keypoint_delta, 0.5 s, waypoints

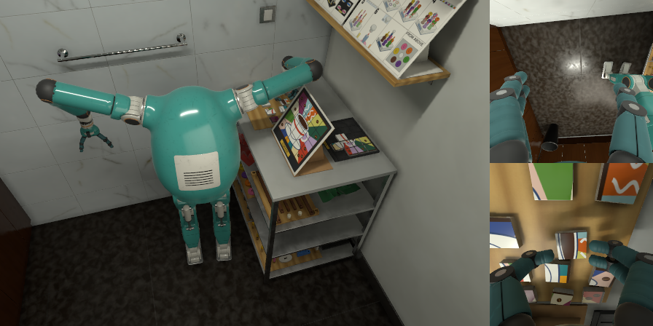R 237 1216 1667, 0 100 0, 94 0 34, 47, tips 0 -32 129, 12 31 131, -12 32 131. L -763 1298 1356, 0 100 0, 99 0 15, 126, tips 0 75 145, 12 -74 147, -12 -74 147. Base. Camera 2109, 1 72 69, 100 -1 0

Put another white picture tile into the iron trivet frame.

R502516499494499499503500503t500500500i500500500m500500500 L500500500 B500500500
